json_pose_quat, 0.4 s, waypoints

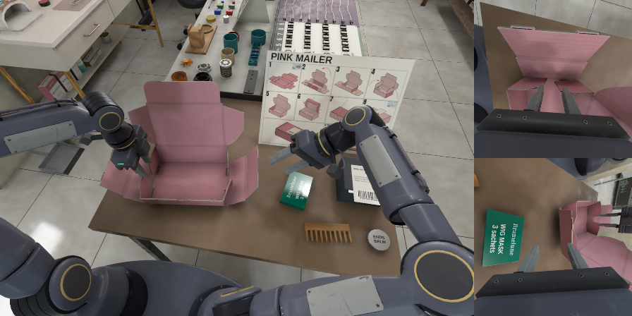R 432 -249 107, -8 69 -72, -8 71 70, 56. L 388 134 81, 4 -7 -100, 100 9 3, 37. Base. Camera 49 -205 677, 56 12 -82, 16 -99 -3
{"right": {"position": [0.432, -0.249, 0.107], "rotation": [0.023, 0.055, -0.925, -0.376], "gripper": 0.056}, "left": {"position": [0.388, 0.134, 0.081], "rotation": [0.036, 0.673, 0.738, -0.013], "gripper": 0.037}, "base": [0.000, 0.000, 0.000]}

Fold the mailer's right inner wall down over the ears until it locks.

{"right": {"position": [0.431, -0.249, 0.107]}, "left": {"position": [0.388, 0.130, 0.072], "rotation": [0.028, 0.670, 0.741, -0.018], "gripper": 0.038}}
